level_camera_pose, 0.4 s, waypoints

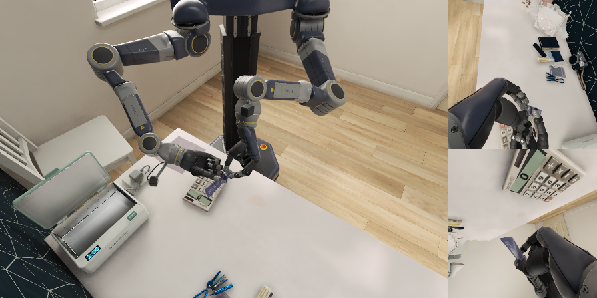R -20 592 379, 78 -22 -59, 50 78 36, 3, tips 15 32 124, 17 55 125, 6 44 71, -10 40 64, -21 39 57. L 8 562 388, -66 65 -37, -74 -51 44, 9, tips 15 -34 124, 24 -57 125, 6 -60 125, -10 -41 61, -21 -40 55. Camera 753, -1 77 64, 100 2 0
R495648345578478441550578536003t500500500i500500500m500500500r500500500l500500500 L502641347434565463426449544009t500500500i500500500m500500500r500500500l500500500

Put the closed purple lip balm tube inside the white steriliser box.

R495648345578478441550578536000t502517494i503483493m500500495r500500495l500500498 L502640347434565462433472569000t500495499i499503499m500503499r500499499l500500499
